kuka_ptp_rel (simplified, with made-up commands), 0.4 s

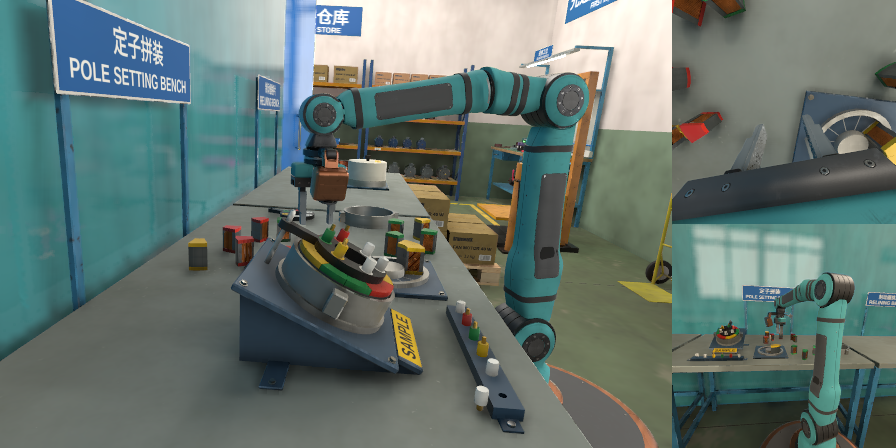R joints -34 -3 104 0 79 -95, 524 313 99, -1 0 -100, -78 -63 0, 51. Base. Camera 139 1194 321, 35 -91 -23, -93 -37 6

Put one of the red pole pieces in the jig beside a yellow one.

PTP_REL {A1 3.28, A2 8.65, A3 -9.56, A4 -0.17, A5 1.29, A6 9.60}
